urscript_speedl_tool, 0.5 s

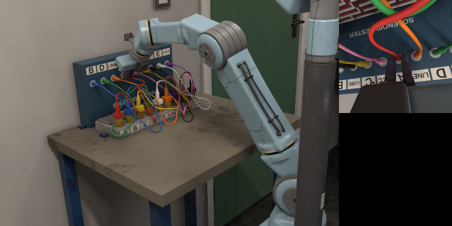R -156 345 1346, -45 77 45, -71 -1 -70, 11. Camera 504, -2 34 94, 100 5 0

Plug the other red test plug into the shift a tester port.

speedl(in_tool([-0.024, -0.001, 0.021, 0.00, 0.00, 0.00]), a=5)
rq_move(255)
